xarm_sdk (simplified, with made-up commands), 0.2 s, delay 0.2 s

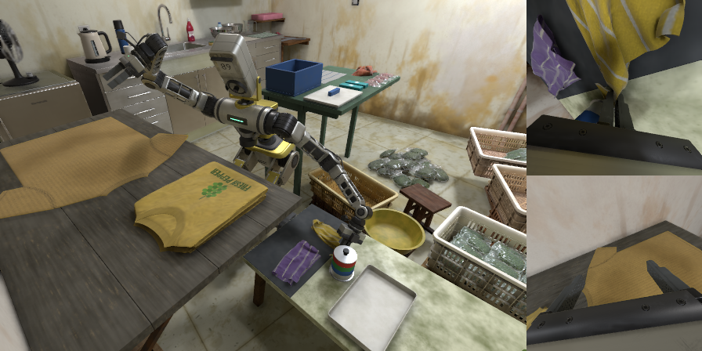R 515 -226 750, 81 -35 -46, -39 -92 1, 110. L 152 587 19, 53 -18 -83, -46 76 -46, 5. Base. Camera 1018 774 1003, -68 -47 -56, -56 83 -2
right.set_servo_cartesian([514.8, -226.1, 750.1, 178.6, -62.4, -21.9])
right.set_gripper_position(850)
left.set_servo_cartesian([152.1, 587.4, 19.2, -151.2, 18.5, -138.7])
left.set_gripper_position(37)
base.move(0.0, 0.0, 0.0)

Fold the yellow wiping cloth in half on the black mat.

right.set_servo_cartesian([514.8, -226.0, 750.3, 178.6, -62.4, -21.9])
left.set_servo_cartesian([142.2, 612.1, 23.5, -155.5, 20.3, -137.3])
left.set_gripper_position(0)
base.move(0.1, 0.1, 0.0)
